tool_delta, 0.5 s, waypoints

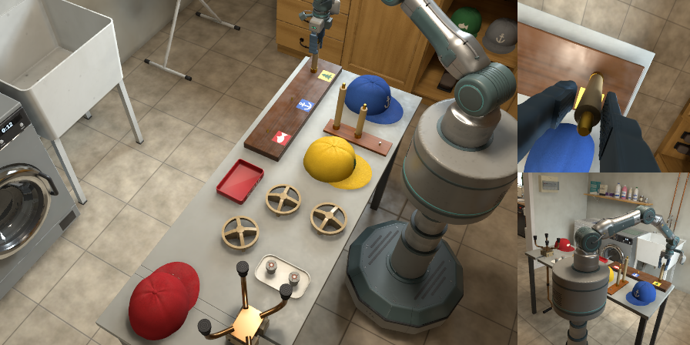R 234 1267 1612, 1 100 -1, 46 0 89, 34. Base. Camera 1422, 0 80 61, 100 0 0

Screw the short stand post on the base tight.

R504496500500500457466 B500500500
